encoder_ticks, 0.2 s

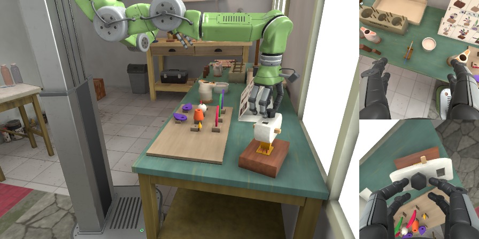R joints 8 36 50 1 34 -105 163, 649 -273 184, 0 0 -100, -74 -67 0, 41, tips 18 -28 147, 18 28 147, -18 27 147, -18 -27 146. L joints 62 -7 55 80 82 -135 95, 409 551 300, 57 2 -82, 4 -100 0, 126, tips 18 74 147, 18 -74 147, -18 -74 147, -18 74 147. Torso joints 792. Base. Camera 399 -1003 490, -4 91 -41, 100 2 -4
2137,2455,2622,2061,2431,848,3907,41,18,-28,147,18,28,147,-18,27,147,-18,-27,146,2756,1974,2670,2961,2977,510,3133,126,18,74,147,18,-74,147,-18,-74,147,-18,74,147,792,0,0,2048

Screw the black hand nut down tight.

2140,2437,2632,2078,2437,835,3795,41,18,-28,147,18,28,146,-18,28,147,-18,-28,146,2756,1974,2670,2961,2977,510,3133,126,18,74,147,18,-74,147,-18,-74,147,-18,74,147,792,0,0,2048
